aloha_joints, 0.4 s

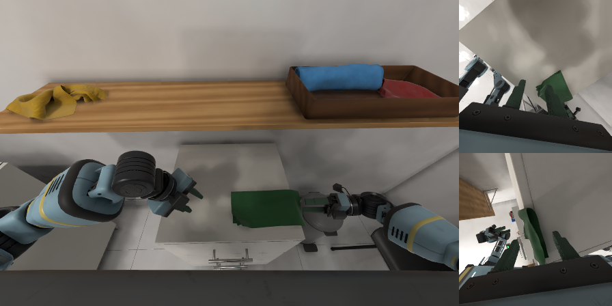R joints 48 58 -55 73 -28 69 -31, 421 -295 750, 8 97 -24, 0 -24 -97, 68. L joints 71 44 -58 132 63 -86 121, 382 110 875, 13 -36 -92, 69 -64 34, 40. Torso joints 419. Base. Head 0 49. Camera 186 0 1324, 66 0 -75, 0 -100 0
[1.237, 0.767, -1.016, 2.311, 1.104, -1.499, 2.106, 0.36, 0.842, 1.012, -0.962, 1.278, -0.482, 1.200, -0.548, 0.62, 0.419, 0.000, 0.000, 0.000, 0.002, 0.851]

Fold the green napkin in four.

[1.237, 0.767, -1.016, 2.311, 1.103, -1.499, 2.105, 0.36, 0.836, 0.999, -0.967, 1.330, -0.497, 1.139, -0.528, 0.62, 0.419, 0.000, 0.000, 0.000, 0.002, 0.849]
